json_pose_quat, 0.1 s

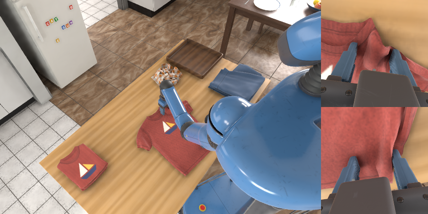R 294 62 15, 0 -1 -100, 30 -96 1, 58. L 604 158 15, 0 0 -100, 30 -95 0, 58. Base. Camera -169 560 1213, 54 -25 -80, -45 -89 -2
{"right": {"position": [0.294, 0.062, 0.015], "rotation": [0.004, 0.989, 0.150, 0.000], "gripper": 0.058}, "left": {"position": [0.604, 0.158, 0.015], "rotation": [0.001, -0.988, -0.153, -0.003], "gripper": 0.058}, "base": [0.000, 0.000, 0.000]}

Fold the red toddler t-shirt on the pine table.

{"right": {"position": [0.293, 0.065, 0.011], "gripper": 0.052}, "left": {"position": [0.602, 0.162, 0.011], "rotation": [0.001, -0.989, -0.149, -0.003], "gripper": 0.052}}
